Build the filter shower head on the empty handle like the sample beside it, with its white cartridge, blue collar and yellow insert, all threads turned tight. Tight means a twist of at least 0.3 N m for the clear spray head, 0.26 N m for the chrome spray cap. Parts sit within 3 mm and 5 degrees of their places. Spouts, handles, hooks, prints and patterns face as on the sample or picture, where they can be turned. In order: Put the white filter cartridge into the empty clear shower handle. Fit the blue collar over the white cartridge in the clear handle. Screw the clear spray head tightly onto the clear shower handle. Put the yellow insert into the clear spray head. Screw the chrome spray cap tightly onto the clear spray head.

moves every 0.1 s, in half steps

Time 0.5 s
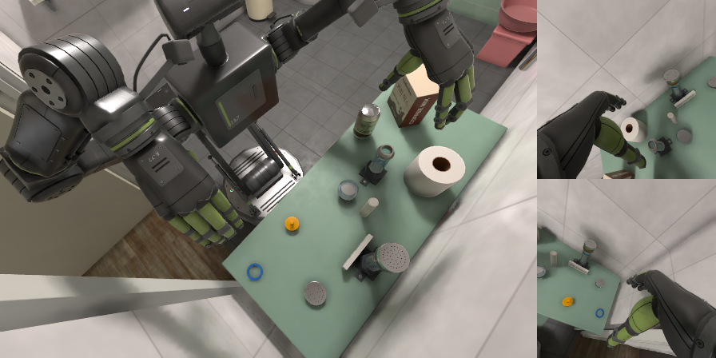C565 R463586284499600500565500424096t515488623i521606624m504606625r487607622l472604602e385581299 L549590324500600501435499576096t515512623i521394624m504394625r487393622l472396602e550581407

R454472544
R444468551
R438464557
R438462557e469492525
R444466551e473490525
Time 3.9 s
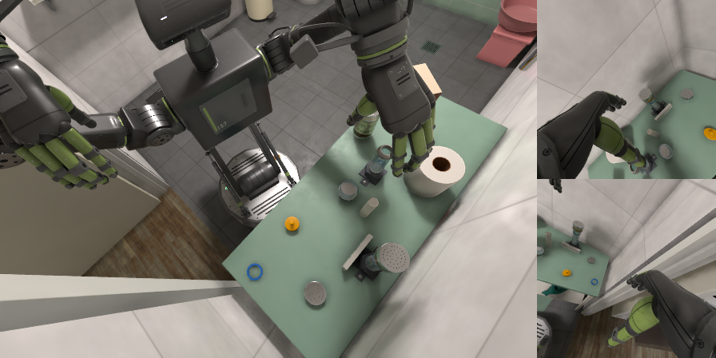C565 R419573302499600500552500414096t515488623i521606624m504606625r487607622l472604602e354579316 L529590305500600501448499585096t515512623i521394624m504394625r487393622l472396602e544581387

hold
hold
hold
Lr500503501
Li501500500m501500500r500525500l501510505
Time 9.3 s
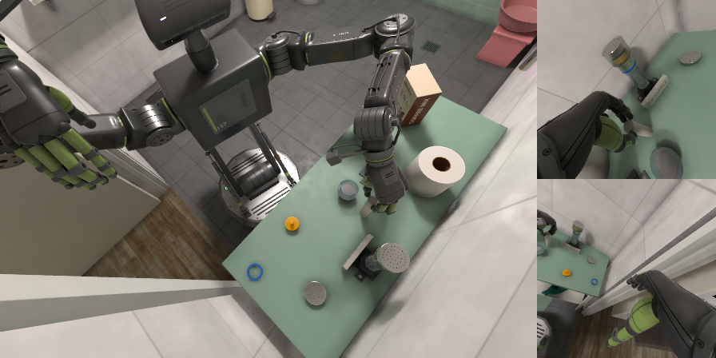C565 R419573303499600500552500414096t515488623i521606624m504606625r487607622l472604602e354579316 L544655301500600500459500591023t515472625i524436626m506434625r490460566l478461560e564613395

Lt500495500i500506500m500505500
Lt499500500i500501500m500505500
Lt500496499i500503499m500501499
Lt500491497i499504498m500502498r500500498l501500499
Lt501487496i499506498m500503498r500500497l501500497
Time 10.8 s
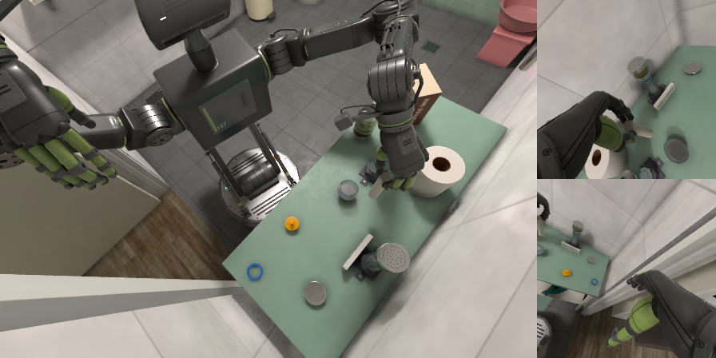C565 R419572303499600500552500414096t515488623i521606624m504606625r487607622l472604602e354579316 L547630309500600500459500591019t516471624i524438626m507436625r490459557l479460552e563605400

L523418559t501490497r500499499l500499499e498478542
L524426564t501489497r499499499
L525434570i499507498l500499499
L525452570r499499499
L524470564r500499499
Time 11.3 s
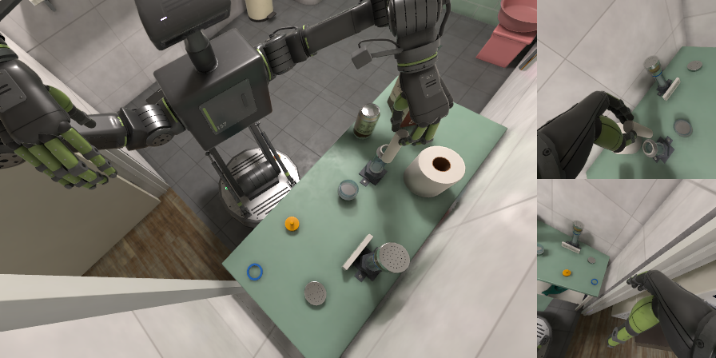C565 R419572303499600500552500414096t515488623i521606624m504606625r487607622l472604602e354579316 L554614326500600500459500591019t516471624i524438625m506436625r490458556l478458551e563602412

L519488551
L514500536
L507504522500500500500
L504504512
L501502506
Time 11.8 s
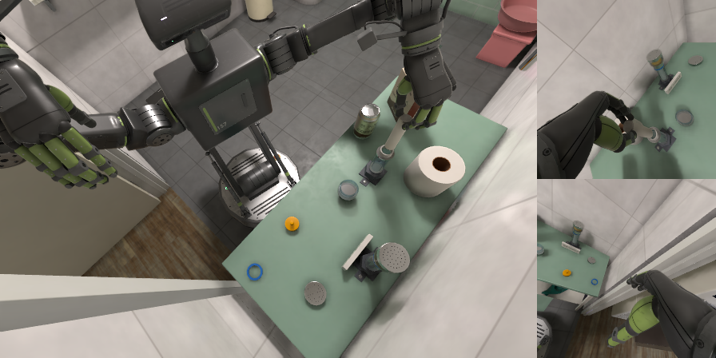C565 R419572303499600500552500414096t515488623i521606624m504606625r487607622l472604602e354579316 L557614334500600500459500591019t516471624i524438625m506436625r490457556l478458551e564605420

L501500503
hold
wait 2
L497508498
L496516495502500501500
L498520496
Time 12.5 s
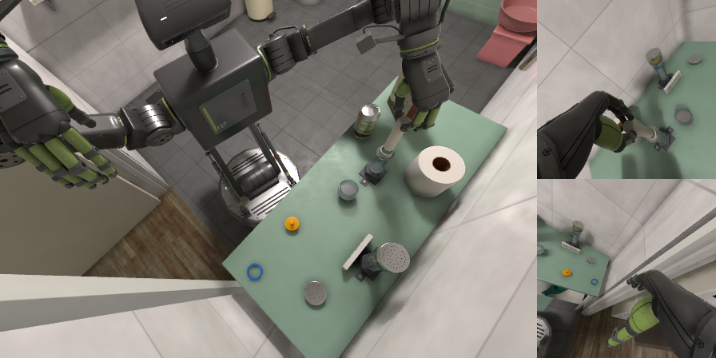C565 R419572303499600500552500414096t515488623i521606624m504606625r487607622l472604602e354579316 L557616333500600501459499591019t516471624i524438625m506436625r490457556l478458551e564606420

L499522497
L498526499
L499532502
L499546502e503514517
L500560500
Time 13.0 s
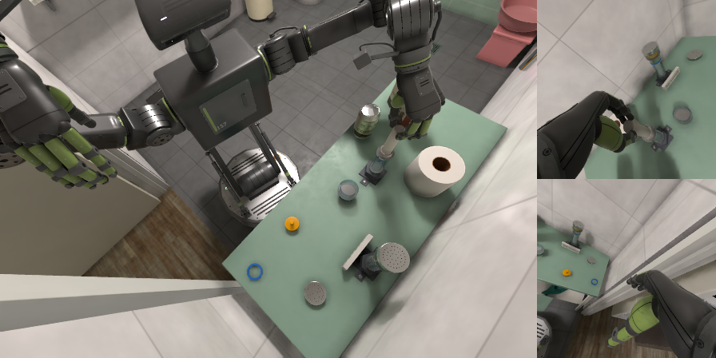C565 R419572303499600500552500414096t515488623i521606624m504606625r487607622l472604602e354579316 L557625333499600501459499591019t516471624i524438625m506436625r490457556l478458551e565610422

L498566499t500489497
L498566499
L499554502
L499540502
L497524501
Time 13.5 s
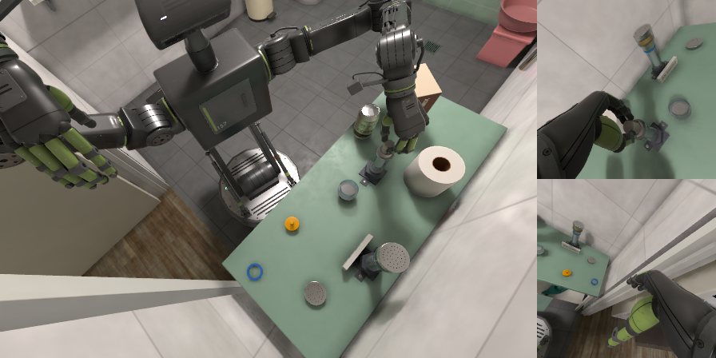C565 R419572303499600500552500414096t515488623i521606624m504606625r487607622l472604602e354579316 L557641333499600501459499591018t515471624i524438625m506436625r490457556l478458551e566616426

L500512500
L500504500
hold
hold
hold
Lt500494499i499504499m500502499
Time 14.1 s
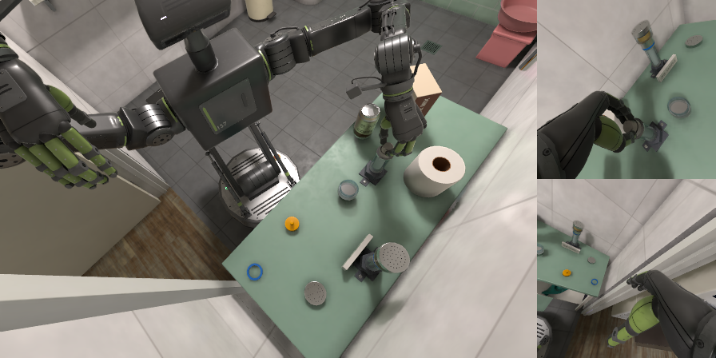C565 R419572303499600500552500414096t515488623i521606624m504606625r487607622l472604602e354579316 L557643333499600501459499591018t515471624i524438625m506436625r490457556l478458551e567617427

L500496500500498500500t500499500i500501500m500501500
L500488500t500502500i500498500m500498500
L498480499500500500500t500504500i500496500m500496500
L497470501t500508500i500489500m500491500r500501502l500501501
L499466502498500499500m500493500r500502506l501503503
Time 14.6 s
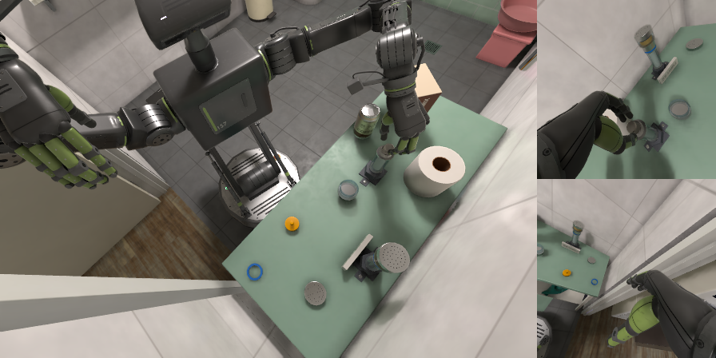C565 R419572303499600500552500414096t515488623i521606624m504606625r487607622l472604602e354579316 L557638333499600500459499591032t515477624i524431626m506430625r490458557l478459551e566615426

L500474500t500504500i500494500r500501505l500501504
L500486500r500501503l501501503
L500492500r500501505l501500506
Lr500501505
hold
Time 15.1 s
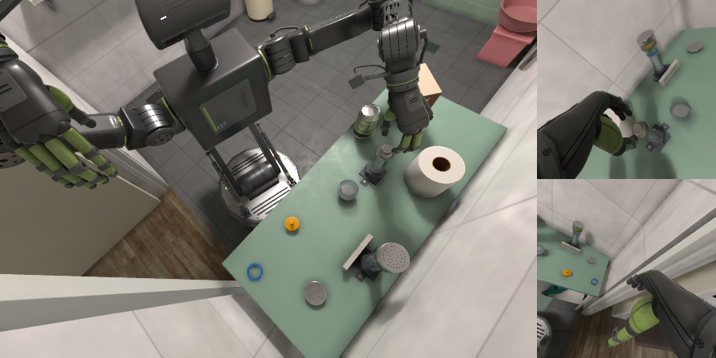C565 R419572303499600500552500414096t515488623i521606624m504606625r487607622l472604602e354579316 L557635333500600500459500591037t515479624i524427626m506427625r490460565l479461559e566614425

hold
hold
hold
L498500499
hold
L500500500
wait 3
Lt500503501i499495501m500504498
Lt500513502i497485502m499517487
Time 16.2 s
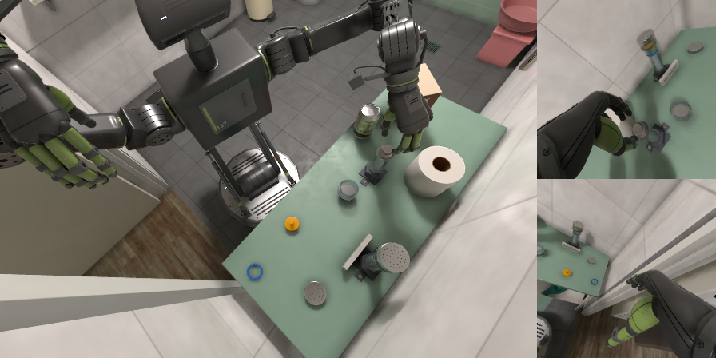C565 R419572303499600500552500414096t515488623i521606624m504606625r487607622l472604602e354579316 L557636333500600500459500591039t515481625i524424626m506430624r490460566l479460559e566614425

Lt500524501i494475500m499528467
Lt500528498i493474497m500523458
Lt501521497i494482496m501512465
Lm501502481
Lt500504499m501500492
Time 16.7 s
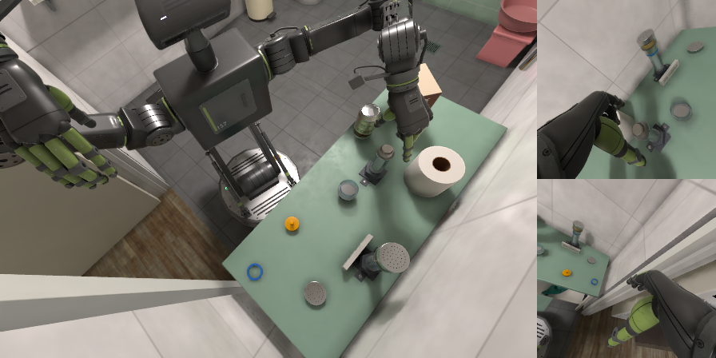C565 R419572303499600500552500414096t515488623i521606624m504606625r487607622l472604602e354579316 L557636333500600500459500591071t515512623i516395624m506456576r490460566l479460559e566614425

hold
hold
L488502492t500488501i500516500
L477504484t500487501i500518498e499488487
L463508473t500486501i500515495
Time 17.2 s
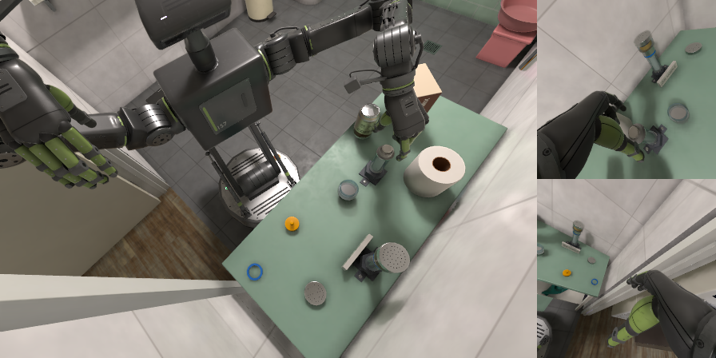C565 R419572303499600500552500414096t515488623i521606624m504606625r487607622l472604602e354579316 L554636331500600500459500591052t515501626i516411623m506456574r490460566l479460559e566613423

L449510461i500513484
L432514447t500497497i499505492
L421516438t500494493i500504492
L416520434t500489485i500501496e486472416
L414520435t501488491i500503499e480474412
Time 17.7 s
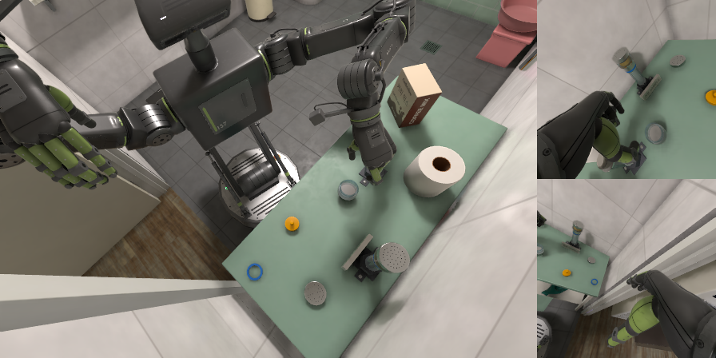C565 R419572303499600500552500414096t515488623i521606624m504606625r487607622l472604602e354579316 L534641315500600500459500591034t516488615i515421610m506456574r490460566l479460559e564608406

L414518435t501487501i502512495m500500498r500499498l500500498e473478407
L414520435t500502501i500500498m500501500r500500501l500501500e467484406
L416520434t500501494i500497500m500500501r500500501e460484408
L415522436t500504492i499493501m500500501e455488409
L415522436i500498500l500500501e449494411
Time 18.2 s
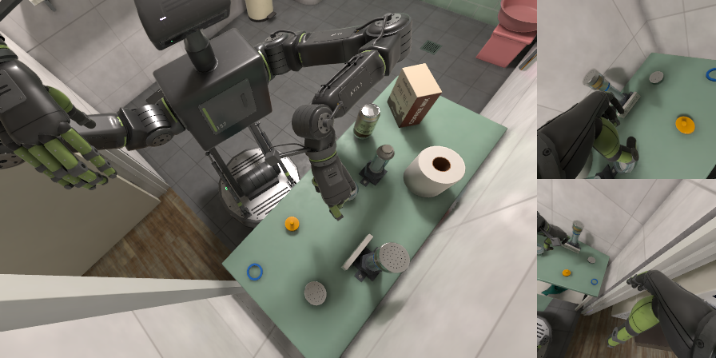C565 R419572303499600500552500414096t515488623i521606624m504606625r487607622l472604602e354579316 L511647298500600501458500591031t516485610i516421609m506456574r490460566l479461559e555603380

L415522436t500501497e442498413
L415524436e437502417
L415524436e432508421
L417526437e427512425
L419530438e423514432
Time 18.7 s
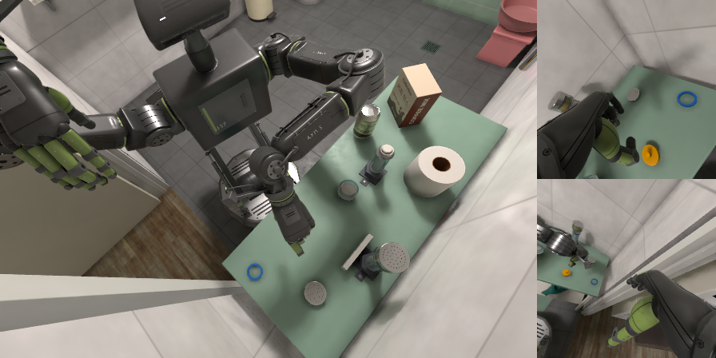C565 R418573302499600500552500414096t515488623i521606624m504606625r487607622l472604602e354579316 L488655280500600501459499591031t516485607i516421608m506456574r490460566l478461560e537604358

L420530439
L420534439e420538439
L422538440e422566440
L429544445e420574447
L441548456e430554465
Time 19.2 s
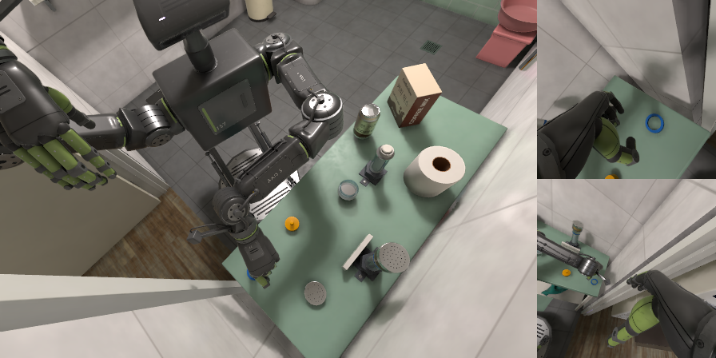C565 R419573302499600500552500414096t515488623i521606624m504606625r487607622l472604602e354578316 L467666264500600501459499591031t516485607i516421608m506456574r490460566l478461560e515616342

L456544468
L475536481
L487528491
L495520497e490530493
L499512502e496528495
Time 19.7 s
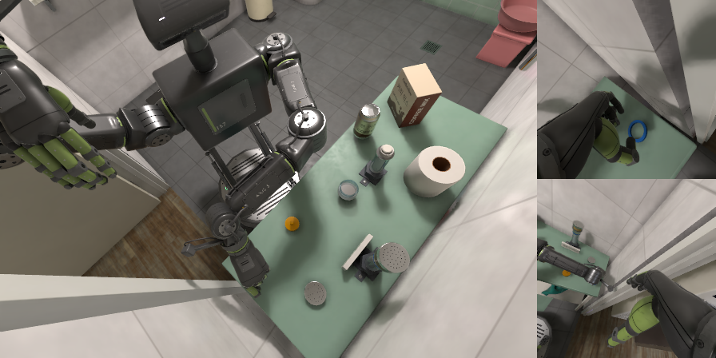C565 R419572303499600500552500414096t515488623i521606624m504606625r487607622l472604602e355578316 L461674259500600500459500591031t516485607i516421608m506456574r490460566l478461560e506624338

L501504503
hold
hold
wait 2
L502498504
hold
